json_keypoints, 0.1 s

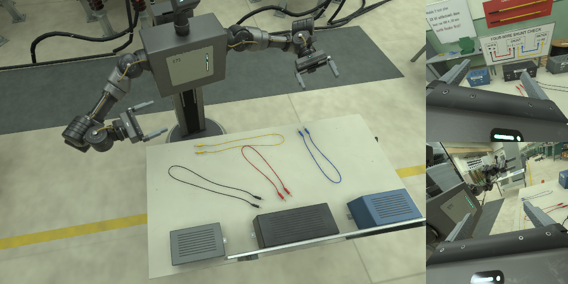R 388 -214 1180, -15 99 -7, 98 13 -15, 110. L 481 413 1210, 97 -22 -6, -22 -89 -40, 110. Base. Camera 906 -188 1828, -46 17 -87, 37 93 -1
{"right": {"points": [405.5, -332.0, 1188.7, 324.4, -222.2, 1189.9, 451.7, -204.9, 1170.0]}, "left": {"points": [363.8, 438.4, 1217.4, 466.3, 354.8, 1183.6, 495.3, 470.4, 1235.6]}, "base": [0.0, 0.0, 0.000]}

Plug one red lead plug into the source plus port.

{"right": {"points": [410.1, -335.4, 1186.2, 329.0, -225.7, 1188.0, 456.3, -208.4, 1167.7]}, "left": {"points": [369.4, 435.2, 1216.7, 471.7, 351.6, 1182.3, 500.9, 467.1, 1234.3]}, "base": [29.6, -1.2, -0.084]}
